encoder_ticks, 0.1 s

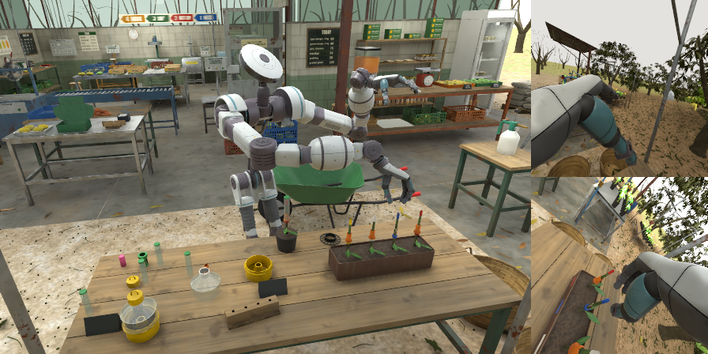R joints 98 12 -86 75 64 -53 7, 843 179 342, 26 -10 -96, 55 83 6, 33, tips 21 31 153, 34 85 155, 9 85 154. L joints 46 61 13 135 35 -89 84, 591 450 714, 81 -20 -55, -49 -75 -44, 119, tips 21 14 152, 30 -130 154, 6 -130 154. Torso joints 540. Base. Camera 1609 -964 1041, -77 48 -42, 54 84 -2
3158,2189,1072,2898,2771,1447,2131,33,21,31,153,34,85,155,9,85,154,2568,2740,2195,3580,2448,1033,3000,119,21,14,152,30,-130,154,6,-130,154,540,0,0,2048

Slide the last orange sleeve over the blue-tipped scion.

3158,2265,1079,3002,2754,1418,2177,33,22,31,153,34,85,155,9,85,154,2569,2741,2191,3580,2446,1031,3001,119,21,13,152,30,-130,154,6,-130,154,540,0,0,2048
